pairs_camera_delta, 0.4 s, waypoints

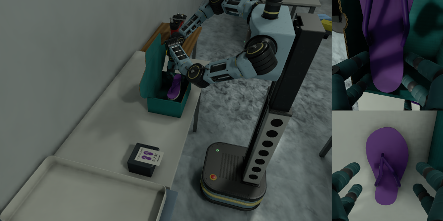R 47 -278 1592, -10 71 70, -35 64 -69, 78, tips 19 -46 131, 19 47 131, -19 47 131, -19 -48 131. L 66 -192 1420, 16 71 68, -97 -3 26, 46, tips 19 31 130, 19 -31 131, -19 -28 130, -19 27 130. Base. Camera 1709, -1 -74 -68

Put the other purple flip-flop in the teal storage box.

R: position x=-15 y=+30 z=+36 rotation rx=+0.8 ry=-3.0 rz=+0.2 grip=-21 thumb thumb_x=+0 thumb_y=+11 thumb_z=+0 index index_x=+0 index_y=-15 index_z=+0 middle middle_x=+0 middle_y=-15 middle_z=+0 ring ring_x=+0 ring_y=+16 ring_z=+0 | L: position x=+8 y=+54 z=+54 rotation rx=+0.7 ry=-1.2 rz=-1.4 grip=-13 thumb thumb_x=+0 thumb_y=-2 thumb_z=+0 index index_x=+0 index_y=+4 index_z=+0 middle middle_x=+0 middle_y=+0 middle_z=+0 ring ring_x=+0 ring_y=+2 ring_z=+0
